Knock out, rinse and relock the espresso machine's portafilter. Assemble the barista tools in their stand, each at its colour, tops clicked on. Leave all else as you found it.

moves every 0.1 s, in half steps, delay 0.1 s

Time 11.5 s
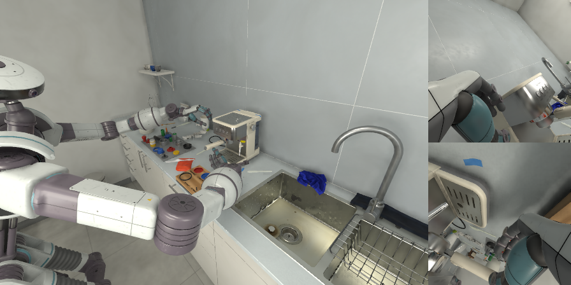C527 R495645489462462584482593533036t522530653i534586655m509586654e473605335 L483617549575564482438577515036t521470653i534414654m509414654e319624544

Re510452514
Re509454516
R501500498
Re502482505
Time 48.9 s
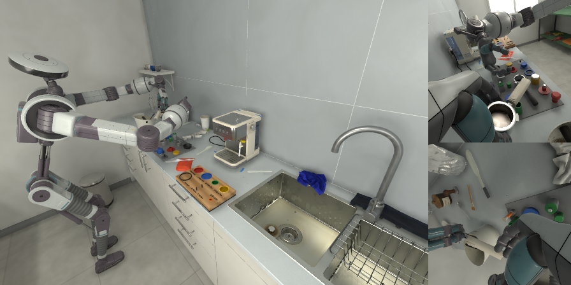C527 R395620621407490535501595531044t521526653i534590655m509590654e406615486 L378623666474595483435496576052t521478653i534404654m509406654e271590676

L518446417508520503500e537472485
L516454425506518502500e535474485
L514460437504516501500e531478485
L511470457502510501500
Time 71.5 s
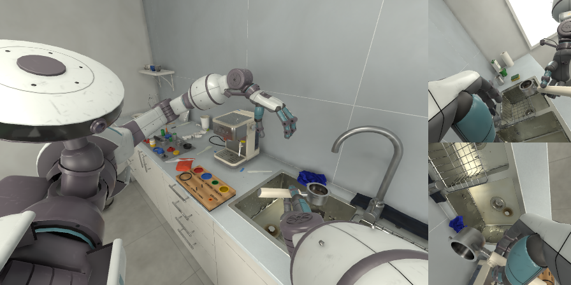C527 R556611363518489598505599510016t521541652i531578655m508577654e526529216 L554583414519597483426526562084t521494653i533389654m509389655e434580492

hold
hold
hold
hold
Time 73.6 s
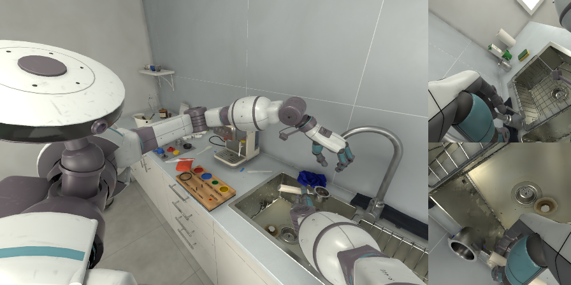C527 R593657413534481592501598519016t521541652i531578655m509577654e555582264 L607612398536592515430516569023t522464652i533420654m509420654e478586470

R522612521 L590550468517500489500t499505502i501497501m500497502
R521604518 L590550468517500489500m500498501
R513568511 L592550468518498490500
L589550470518498490500t500501500i500499500e559512427
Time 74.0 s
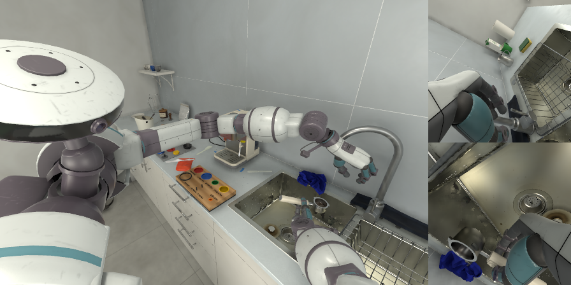C527 R598679418534482592501598519016t521541652i531578655m509577654e553605270 L626621392542587525431513571024t521464653i534420654m509420654e491589457

L590546468517500489500e559510423
R498496499 L582544471517500489500e552512425
L553530481512500491500
L522510493
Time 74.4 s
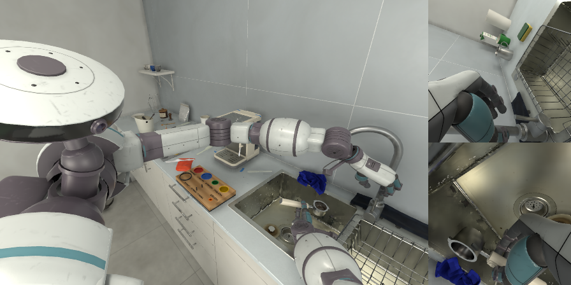C527 R599682418534482592501598519016t521541652i531578655m509577654e552609271 L644631386547581535431508572026t521465653i534419654m509419655e503591441

L502498501
R497498503500500500500
hold
R501500498
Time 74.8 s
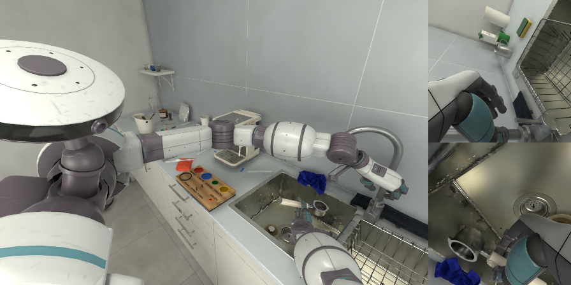C527 R599682418534482592501598519016t521541652i531578655m509577654e552609271 L647633385549579537431508572026t521465653i534419654m509419655e505592439

L503500497
L505500498
hold
hold
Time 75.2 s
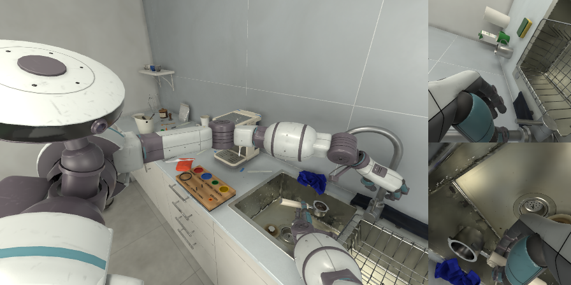C527 R599683418534482592500598519016t521541652i531578655m509577654e552609271 L648633385549579537431508572026t521465653i534419654m509419655e505592438

L500504500
L497532503
L496562505
L496578505
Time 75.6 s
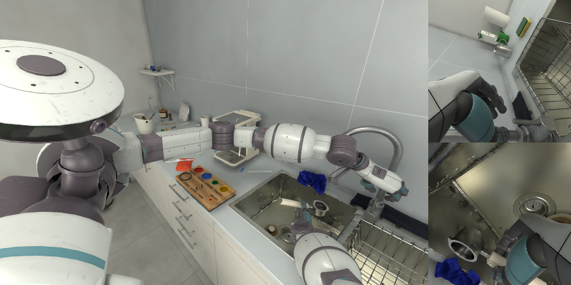C527 R599682418534482592500598519016t521541652i531578655m509577654e552609271 L647636385549579537431508572026t521465653i534419654m509419655e505593438

Rt503538483 L499570502
L500552500e498522495
L499536497e499512496
L499516497
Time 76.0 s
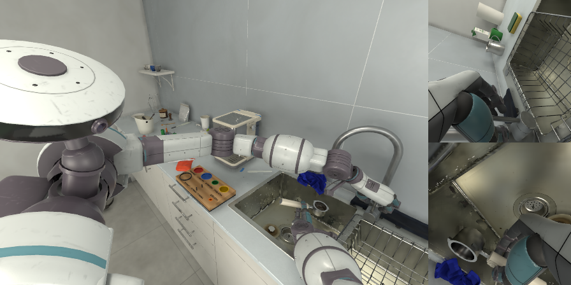C527 R599683418534482592500598519016t520541652i531578655m509578654e552609271 L647649386549579537431509572026t521465653i534419654m509419655e504600438

hold
hold
hold
hold
hold
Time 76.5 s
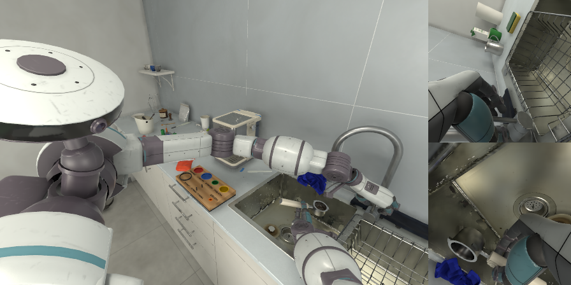C527 R599683418534482592500598519016t520541652i531578655m509578654e552609271 L647651385549579537431509572026t521465653i534419654m509419655e504601437

L499498502
hold
L497500501
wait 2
L500498500
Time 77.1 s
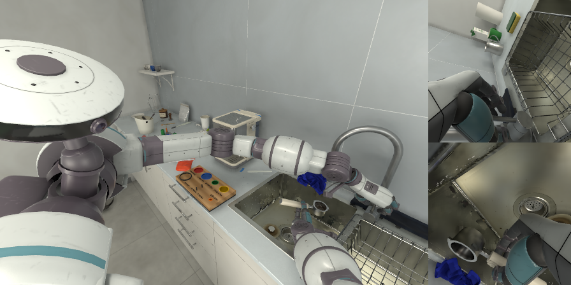C527 R599683418534482592500598519016t520541652i531578655m509578654e552609271 L647651385549579537431508572026t521465653i534419654m509419655e504601438

L501498498502500501500t500496500i500503500m500504500
L504498495505500504500t500495500i500504500m500505500
L508500488510500508500t500495500i500504500m500505500
R500498500 L514502484516500514500t500496500i500504500m500505500
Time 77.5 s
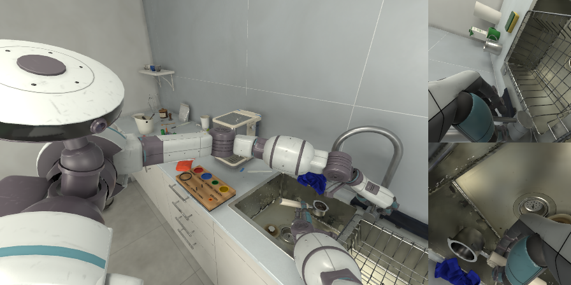C527 R599683418534482592500598519016t520541652i531578655m509578654e552609271 L647651385548579539431506572019t521462653i534422654m509423655e504601437

L517506476521500518500t500496500i500504500m500504500
L520506473526498522500t500500499i499500500m500501500
L521512469528498523500t501489497i499503499m500504498
L521512469528500523500t503477492i498508496m499509495
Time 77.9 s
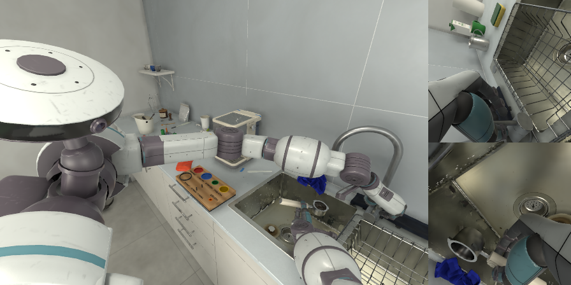C527 R599682418534482592500598519016t520541652i531578655m509578654e552609271 L650652382537577551431485571016t520462653i533425654m509426655e512596425

L514512477522500516500t505466487i498514495m499514493
L505506485512500508500t506466484i498514494m499513493
L500498494t506473488i498515494m499508496
Lt505477490m499506497
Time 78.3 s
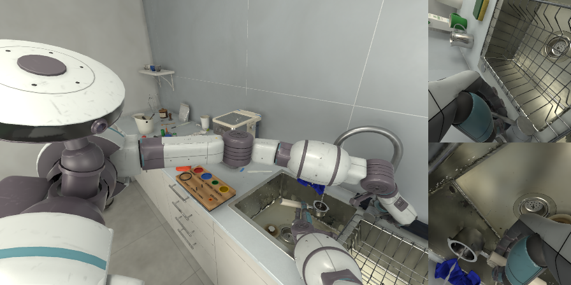C527 R599683418534482592500598520016t520541652i531578655m509578654e552609271 L653655379530573561434470569000t520448650i533428653m509437649e518593408

Lt505480492i497515495m499505498
Lt504483493i498513496m500504499
Lt504488496i498511497m500502500
Lt503492498i499509498m501500501
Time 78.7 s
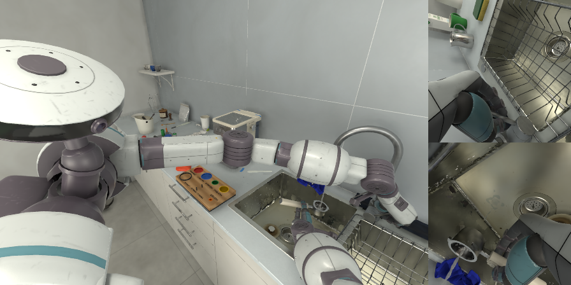C527 R599683418534482592500598519016t520541652i531578655m509578654e552609271 L653654379530573561434470569000t520448650i534428654m508437650e518593408

Lt503497500i499506499m501498502
Lt502500501i499505499m501497502
Lt502502501i499504499m500496502
Lt502502500i499503498
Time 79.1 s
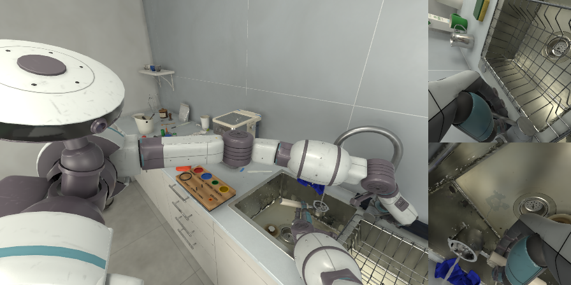C527 R599683418534482592500598519016t520541652i531578655m509578654e552609271 L653654378530573561434470569000t520451652i534428655m509434652e518593408

Lt502503500i499502499m500497501
hold
Lt500502501i500501500
Lt499500500
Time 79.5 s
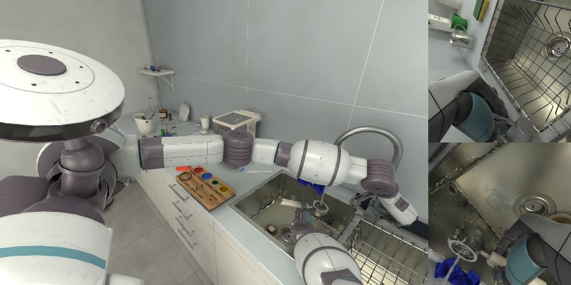C527 R599683418534482592500598519016t520541652i531578655m509578654e552609271 L653654378530573561434470569005t522454652i533427655m509431654e518593408

Lt499502501i500501500m500497501
Li500501500
hold
hold
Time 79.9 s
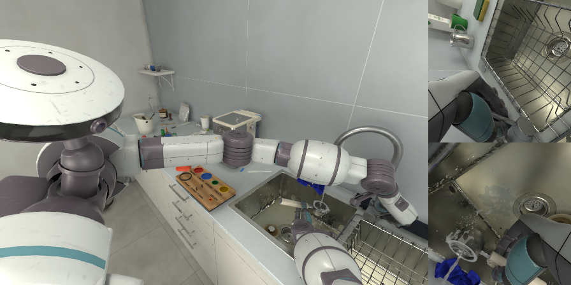C527 R599683418534482592500598519016t520541652i531578655m509578654e552609271 L653654378530573561434470569008t521456653i534427655m509428654e518593408

Li500502499
hold
hold
Li499503500
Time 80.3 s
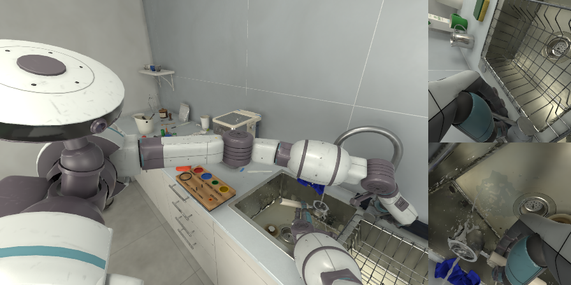C527 R599683418534482592500598519016t520541652i531578655m509578654e552609271 L653654379530573561434470569009t521457653i534427655m509428655e518593408

hold
hold
Li499503499
hold
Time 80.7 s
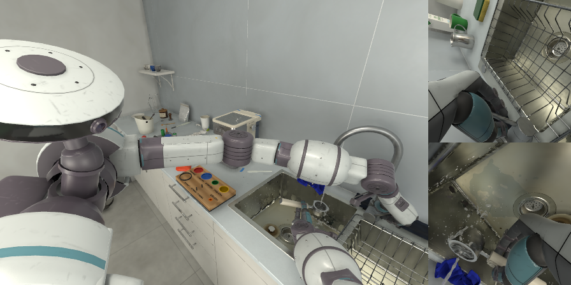C527 R599683418534482592500598519016t520541652i531578655m509578654e552609271 L653654378530573561434470569008t521457653i534427655m509428655e518593408

hold
hold
Li500502499
hold
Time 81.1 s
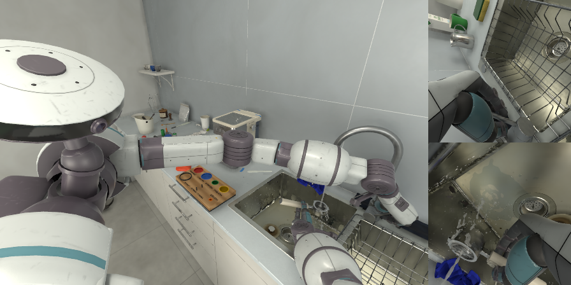C527 R599683418534482592500598519016t520541652i531578655m509578654e552609271 L653654378530573561434470569008t521457653i533428655m509428655e518593408

Li500503498
hold
hold
hold
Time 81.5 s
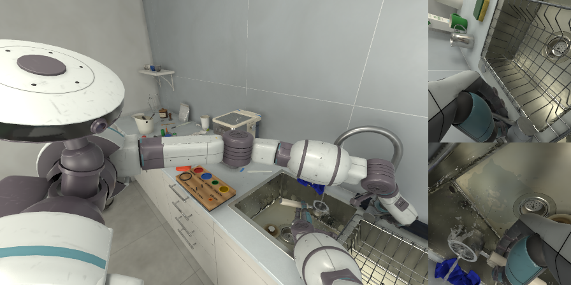C527 R599683418534482592500598519016t520541652i531578655m509578654e552609271 L653654379530573561434470569008t521457653i534428654m509428655e518593408

hold
L498498499i499503500
hold
hold
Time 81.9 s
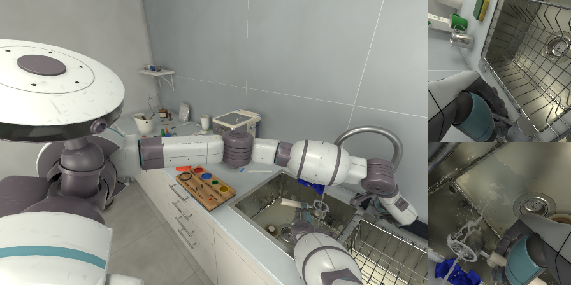C527 R599683418534482592500598519016t520541652i531578655m508578654e552609271 L653654378530573561434470569008t521457653i534428654m509428655e518593408

hold
hold
hold
hold
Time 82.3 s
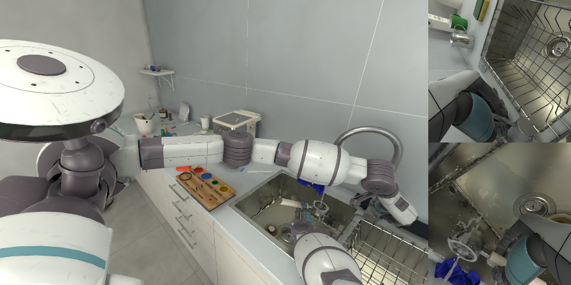C527 R599683418534482592500598519016t520541652i531578655m508578654e552609271 L653654378530573561434470569008t521457653i534428655m509428655e518593408

hold
Li500502499
hold
hold
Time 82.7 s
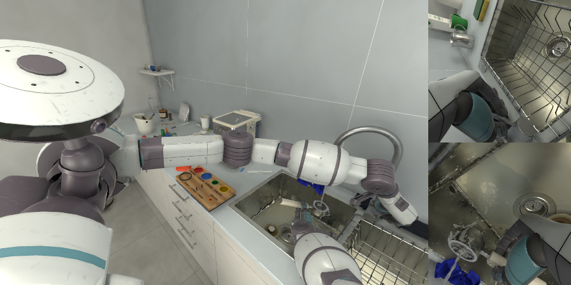C527 R599683418534482592500598519016t520541652i531578655m508578654e552609271 L653654378530573561434470569008t521457653i534428655m509428655e518593408

hold
hold
hold
hold
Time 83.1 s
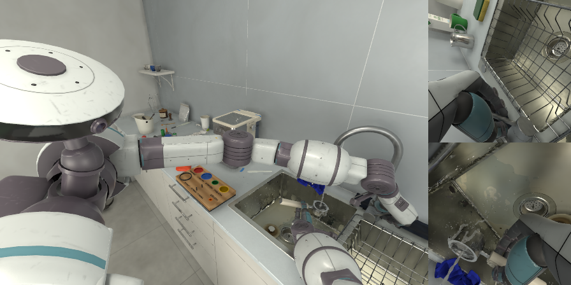C527 R599683418534482592500598519016t520541652i531578655m508578654e552609271 L653654378530573561434470569008t521457653i534428654m509428655e518593408

Li499502499
hold
Rt507543479i499474490m499479490
hold
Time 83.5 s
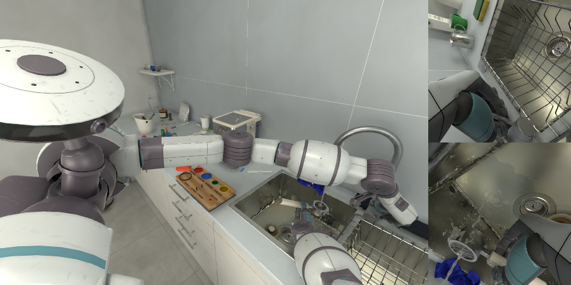C527 R599683418534482592500598519016t520541652i531578655m509578654e552609271 L653654378530573561434470569008t521457653i533428654m509428655e518593408

hold
hold
Li500503500
hold
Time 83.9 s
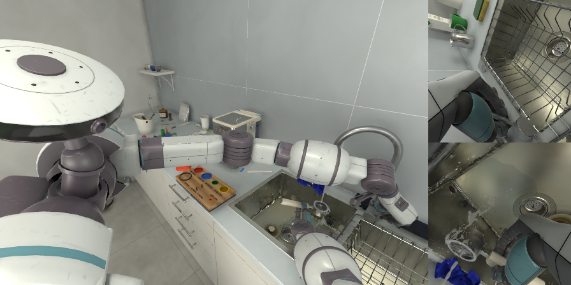C527 R599683418534482592500598519016t522541652i535578655m510578654e552609271 L653654378530573561434470569008t521457653i533428654m509428655e518593408

hold
hold
hold
hold
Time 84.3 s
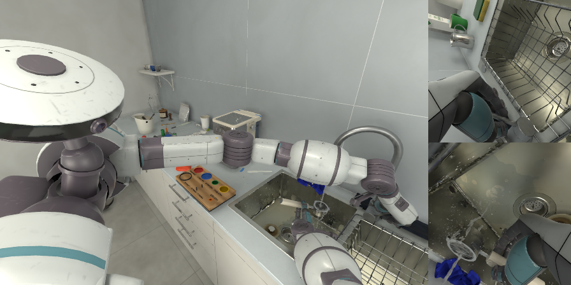C527 R599683418534482592500598519016t522541652i535578655m510578654e552609271 L653654378530573561434470569008t521457653i534428655m509428655e518593408

Li499502499
hold
hold
hold
